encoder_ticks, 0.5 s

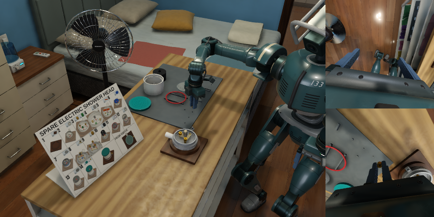R joints 76 77 -71 116 -91 96 -134, 383 -360 909, 0 -1 -100, 14 99 -1, 13. L joints 135 52 -123 102 -64 90 -125, 436 276 1037, 1 0 -100, 22 -98 0, 110. Torso joints 326. Base. Camera 1212 490 1802, -47 -63 -61, -80 60 0
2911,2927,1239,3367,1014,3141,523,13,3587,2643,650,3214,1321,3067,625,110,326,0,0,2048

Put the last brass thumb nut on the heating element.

2957,2700,1242,3222,982,3206,362,9,3587,2644,650,3214,1321,3067,625,110,326,0,0,2048
